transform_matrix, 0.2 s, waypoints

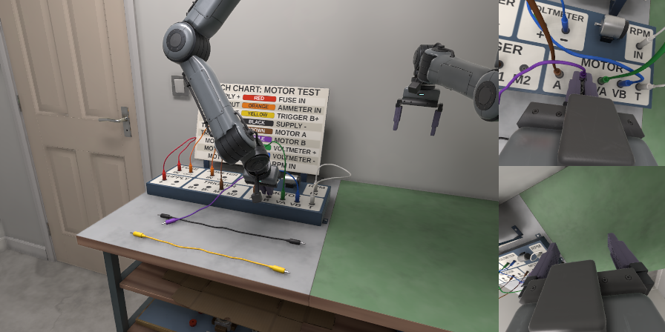R 369 -78 1121, 0 2 -100, 1 -100 -2, 94. L 87 276 937, 65 13 -75, 19 -98 0, 10. Base. Camera -732 -156 1353, 80 49 -34, 52 -85 1
right matrix: 1.000 0.014 0.005 0.369 0.014 -1.000 0.021 -0.078 0.005 -0.021 -1.000 1.121; gripper: 0.094
left matrix: 0.734 0.194 0.651 0.087 0.146 -0.981 0.127 0.276 0.664 0.002 -0.748 0.937; gripper: 0.010
base: 0.000 0.000 0.000

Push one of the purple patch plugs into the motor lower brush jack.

left matrix: 0.739 0.194 0.645 0.086 0.146 -0.981 0.128 0.275 0.657 -0.001 -0.754 0.929; gripper: 0.001
